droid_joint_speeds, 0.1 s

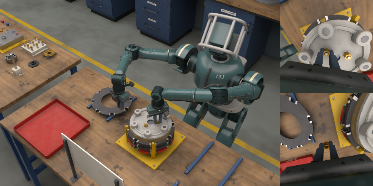R joints 95 62 -89 92 -87 96 35, 480 -357 167, -1 0 -100, 7 100 0, 18. L joints 114 -9 -112 71 -57 76 -52, 441 -110 179, 0 1 -100, 84 -54 -1, 18. Torso joints 358. Base. Camera 1380 628 1490, -54 -50 -68, -65 76 -3

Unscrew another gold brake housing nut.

[-0.18, 0.01, 0.00, -0.01, -0.06, -0.15, 1.99, 1.00, 0.19, -0.10, -0.25, -0.01, 0.30, -0.14, 2.12, 1.00, 0.001, 0.000, 0.000, 0.00]
